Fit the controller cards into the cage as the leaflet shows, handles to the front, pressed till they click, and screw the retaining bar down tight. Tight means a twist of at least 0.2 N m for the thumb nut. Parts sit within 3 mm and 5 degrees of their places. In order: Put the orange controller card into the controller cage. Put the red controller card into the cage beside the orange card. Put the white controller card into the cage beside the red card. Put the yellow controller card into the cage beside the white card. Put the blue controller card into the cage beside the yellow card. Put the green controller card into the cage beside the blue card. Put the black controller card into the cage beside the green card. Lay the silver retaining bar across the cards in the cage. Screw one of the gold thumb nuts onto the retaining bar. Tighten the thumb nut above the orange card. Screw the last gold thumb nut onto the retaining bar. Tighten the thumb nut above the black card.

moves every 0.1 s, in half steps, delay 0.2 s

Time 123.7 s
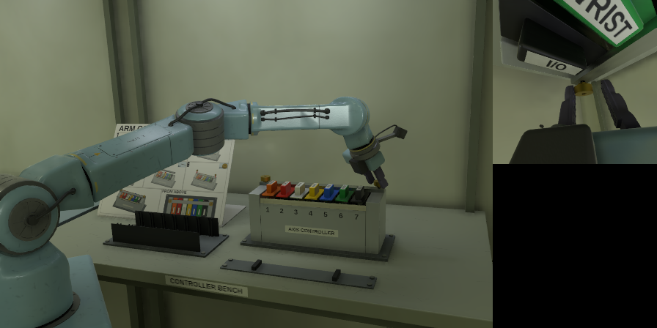C513 R579585539545587521457500590036e476540512

R492494501
R484494499
R476496500e475492522
R473498509e473494523
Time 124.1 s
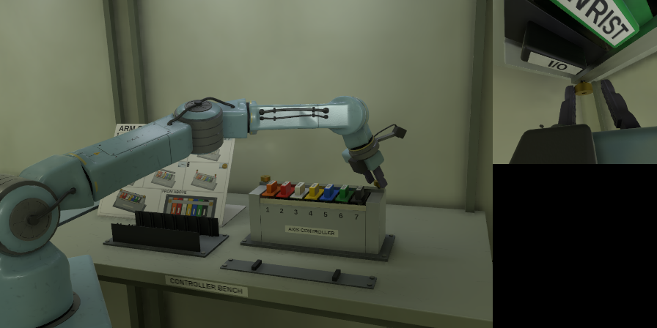C513 R578585538545587521457500590036e474539514

R475498520e477500520
R479498532e482502515
R487498541
R501498540
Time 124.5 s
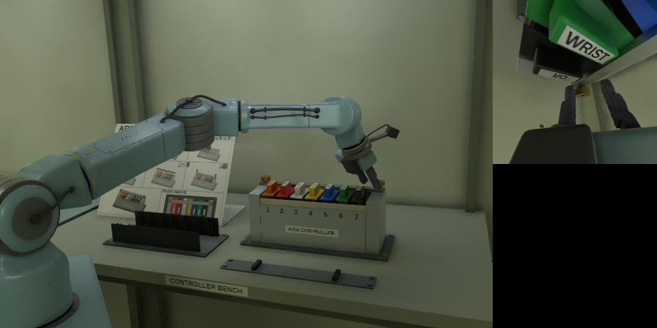C513 R573584539545587520458500591036e470539518

R515498528
R525498518
R526500512
R528500508
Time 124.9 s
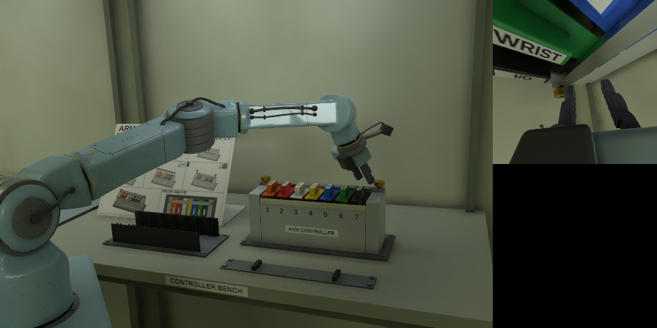C513 R574584546544587521457500590036e473541516

R527500504
R525502492
R523502482
R520502472
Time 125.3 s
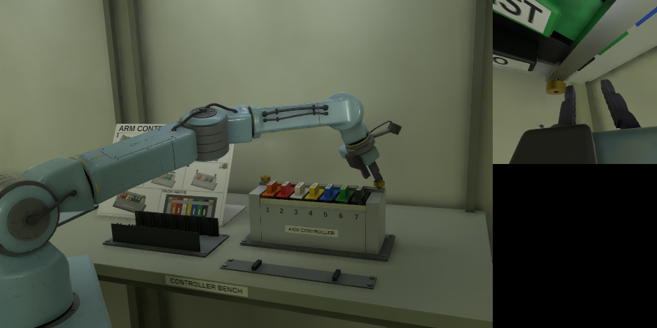C513 R579584548544587522457499590036e480544510

R515502467
R503502467
R490504467
R476504476
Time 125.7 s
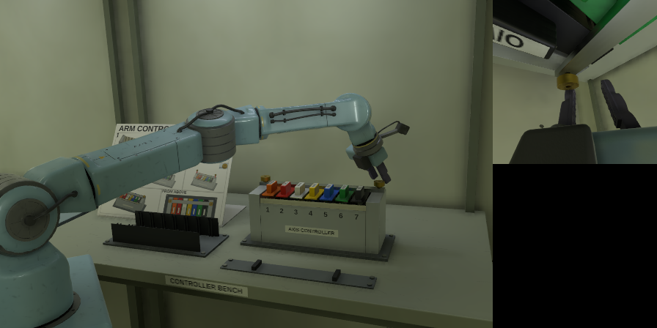C513 R583584543545586522457500590036e482543507

R470504489
R470502493
R471502497
R473502507
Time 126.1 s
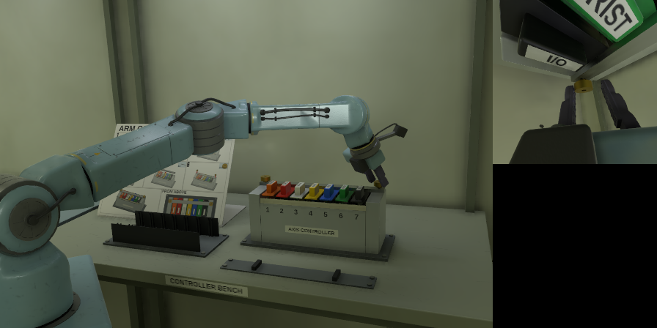C513 R578584538545587521457500590036e474539514

R475502518
R479502530
R484500539
R499500541
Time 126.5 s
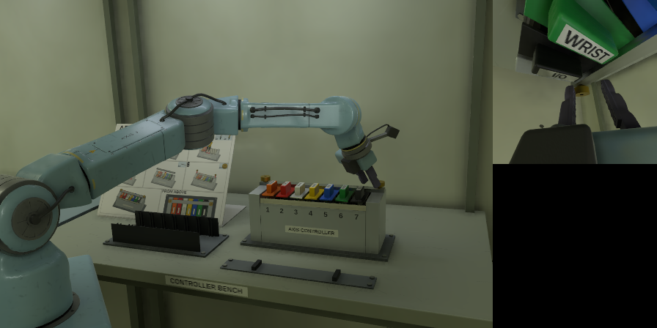C513 R573584539545587520458501591036e470537517

R513502530
R523502516
R526502512
R530500509
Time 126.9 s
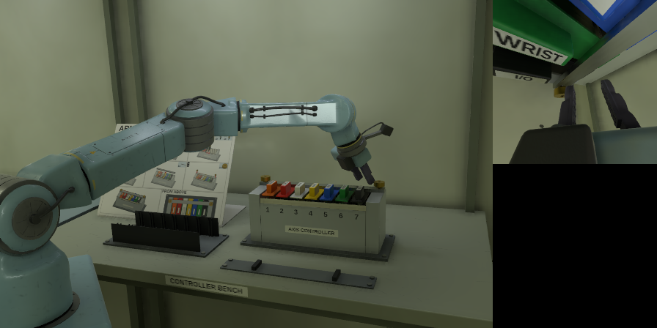C513 R574584546544587521457500590036e472540516

R529500503
R525502492
R523502482
R520502472
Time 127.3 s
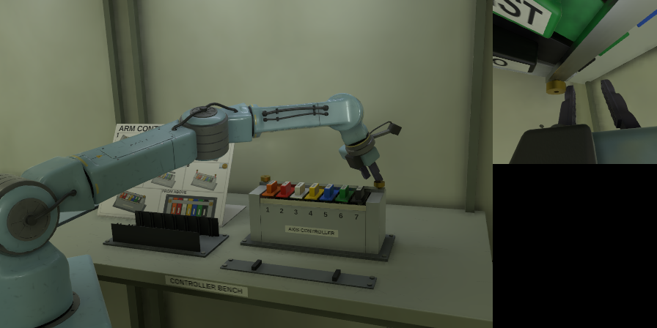C513 R579585548544587522457499590036e480543509

R513502467
R501502467
R490504467e477494522
R476504476
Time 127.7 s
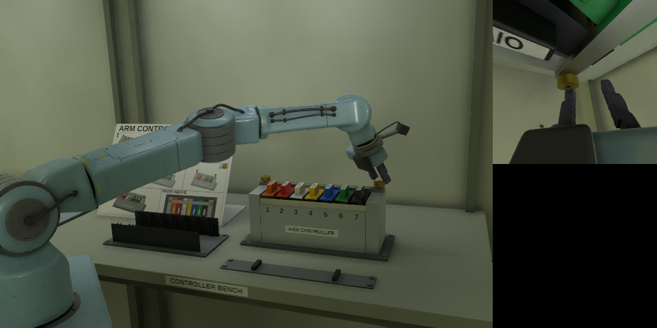C513 R583584543545586522457500590036e481542507

R474504488
R487504492
R499504494
R505504495
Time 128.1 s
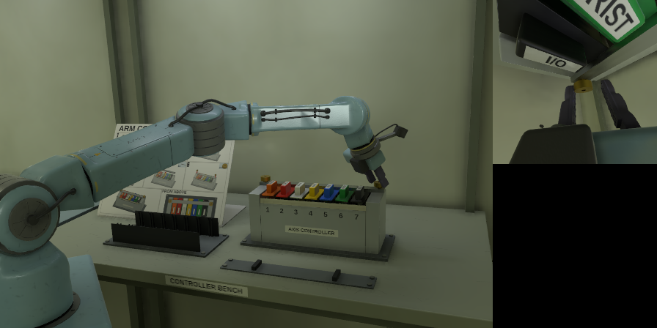C513 R579585539545587522457500590036e476540513

hold
hold
hold
R494498503
R489496506
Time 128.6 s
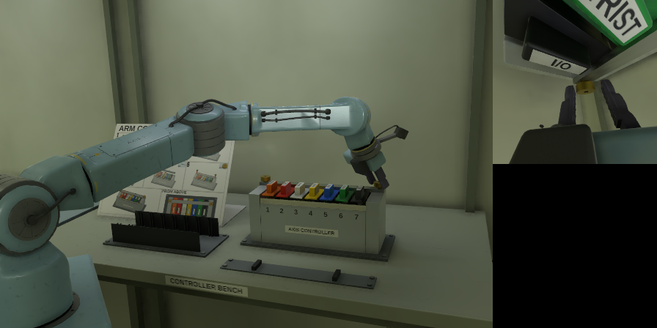C513 R580585538545587522457500590036e477541512

R482498503
R478500500
R473500509
R475500520
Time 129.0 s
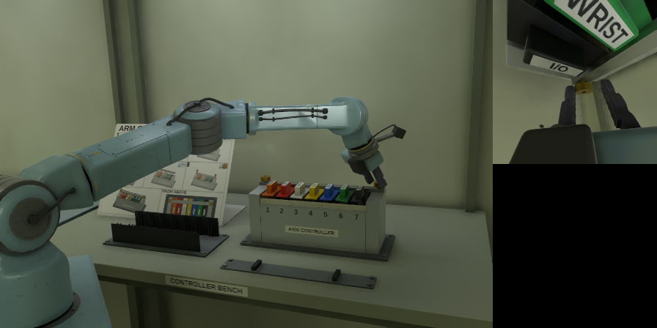C513 R577585538545587521457500590036e473539515

R479500530
R486500539
R500500538
R515500528
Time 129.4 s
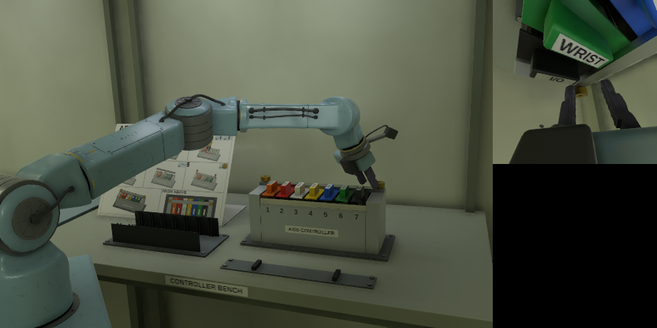C513 R572585540545587521458500591036e469538518

R523500518
R526500512
R528500508
R529500503
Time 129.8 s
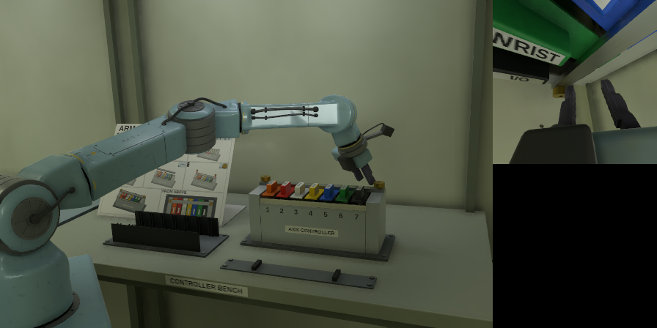C513 R575585547544587521457500590036e474541515

R527502493
R523502482
R520502472
R513502467
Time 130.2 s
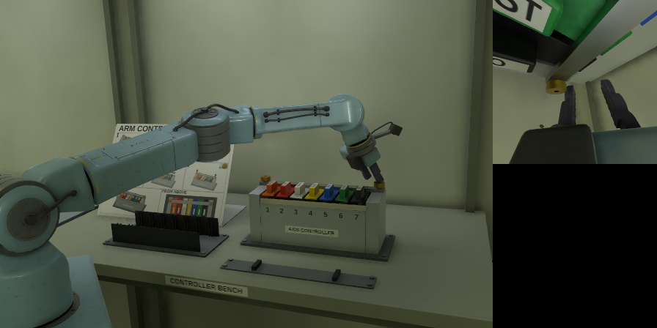C513 R580585547544587522457499590036e481544508

R503502467
R490504465
R475504474e467492534
R474504488e469492532
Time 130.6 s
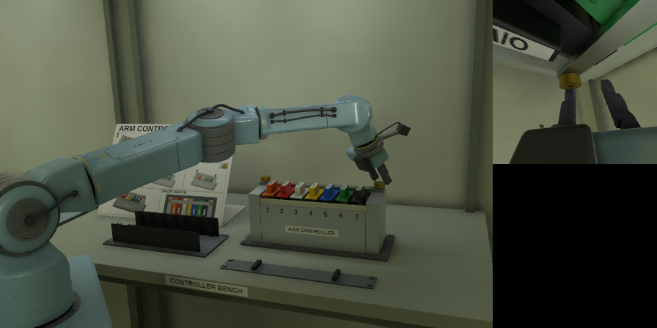C513 R583585541545586522457500590036e480542509

R488504492
R499504494500498502500
R508504497498486500500
R508500499500472500500
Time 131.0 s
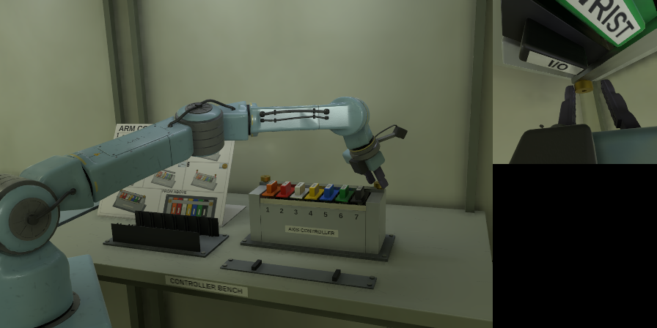C513 R579585538545587522457500590036e476541512

R507498503500454500500
R505498507500440500500
R505500507502436500500
R505500507504438499500
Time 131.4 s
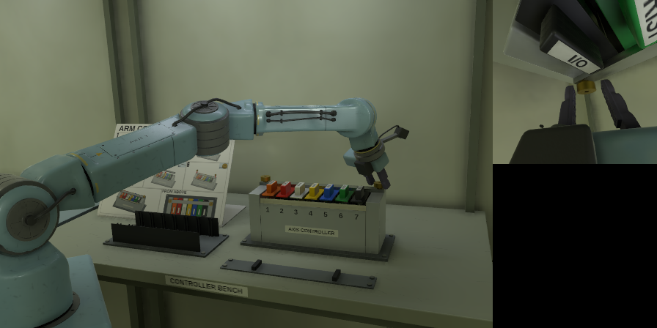C513 R580586539537587532435500576036e483539505

R505500507510446496500
R503500506517454493500
R499498506523462492500
R499498506525466492500
